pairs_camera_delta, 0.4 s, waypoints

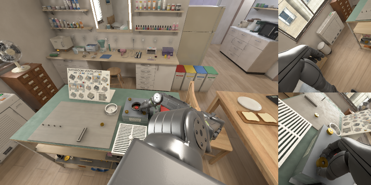R 40 155 801, 1 74 67, -96 -17 20, 19, tips 13 24 104, 20 57 105, 4 56 105, -9 34 53, -18 33 48. L -487 448 4, 0 74 67, 89 31 -35, 81, tips 13 10 103, 18 -89 104, 3 -90 105, -11 -90 102, -24 -88 86. Base. Head -62 42. Camera 757, 0 -74 -67

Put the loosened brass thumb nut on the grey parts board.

R: position x=-1 y=-2 z=-1 rotation rx=+0.0 ry=-19.5 rz=-17.0 grip=-15 thumb thumb_x=+3 thumb_y=+28 thumb_z=-12 index index_x=-2 index_y=-14 index_z=-4 middle middle_x=+1 middle_y=-14 middle_z=-6 ring ring_x=+0 ring_y=+0 ring_z=-3 little little_x=+0 little_y=+0 little_z=-3 | L: position x=+0 y=-1 z=+1 | base forward=+0 left=+0 turn_left=+0.0 | head pan=+0.1 tilt=+0.0
